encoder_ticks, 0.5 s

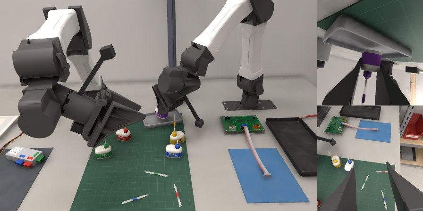R joints 6 31 66 84 34 74, 430 -93 222, -11 82 -56, 95 26 19, 55. L joints 58 9 121 32 42 -68, 158 -41 44, -52 -58 -63, 73 -68 2, 29. Camera 864 -33 498, -85 -3 -52, -1 100 -4
2120,2402,2804,3009,2437,2895,55,2703,2147,3420,2417,2522,1278,29

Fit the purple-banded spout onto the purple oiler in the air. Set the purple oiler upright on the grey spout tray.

2120,2402,2804,3009,2437,2895,55,2702,2167,3445,2371,2515,1271,19
